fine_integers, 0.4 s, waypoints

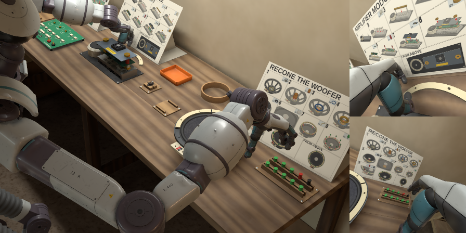R 867 -321 209, 0 0 -100, 100 10 0, 119, tips 22 -13 152, 33 129 154, 9 128 155. L 643 765 23, 0 0 -100, -64 -77 0, 16, tips 24 -33 133, 26 -84 135, 8 -54 93. Base. Camera 215 -1285 1172, 26 75 -60, 95 -30 3
86726,-32094,20950,-21094,-23267,-17,11900,2158,-1289,15195,3327,12884,15384,904,12850,15467,64349,76463,2276,-29539,10652,46,1551,2412,-3312,13314,2583,-8360,13548,828,-5445,9262,0,0,0

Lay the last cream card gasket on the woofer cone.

86726,-32099,20947,-21096,-23265,-17,11900,2154,-1373,15170,3322,12972,15358,907,13016,15431,64382,76299,-487,-29592,10522,40,1647,2405,-3307,13305,2581,-8373,13554,828,-5445,9293,11,-7,-4
